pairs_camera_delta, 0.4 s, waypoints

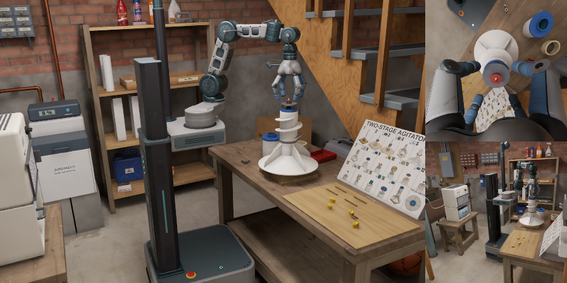R 346 -209 1648, 4 95 31, 95 -13 27, 91, tips 0 -55 158, 55 0 157, 0 55 158, -56 0 157. Base. Camera 712, -5 -95 -31

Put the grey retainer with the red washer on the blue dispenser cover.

position x=+2 y=+28 z=+9 rotation rx=+0.0 ry=+0.0 rz=-0.1 grip=-8 thumb thumb_x=+0 thumb_y=+6 thumb_z=+0 index index_x=-6 index_y=+0 index_z=+0 middle middle_x=+0 middle_y=-6 middle_z=+0 ring ring_x=+6 ring_y=+0 ring_z=+0 | base forward=+0 left=+0 turn_left=+0.0
